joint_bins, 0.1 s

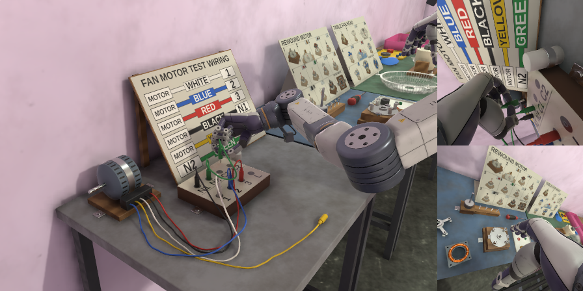R joints 101 14 -86 104 -115 93 -92, 520 43 1073, 0 0 -100, 100 0 0, 96, tips 15 -12 123, 21 106 124, 4 106 125, -13 107 122, -28 104 102. L joints 5 62 -9 92 -5 -84 20, 439 698 889, -41 76 -51, -87 -49 -2, 1, tips 18 -35 106, 19 -56 108, 7 -44 67, -10 -42 60, -21 -40 54. Torso joints 679. Camera -381 954 1326, 86 -27 -43, -30 -95 0

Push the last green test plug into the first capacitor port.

128 128 128 128 128 128 128 255 128 128 128 128 128 128 128 128 128 128 128 128 128 128 128 129 126 126 126 125 129 129 0 128 128 128 128 128 128 128 128 128 128 128 128 128 128 128 128
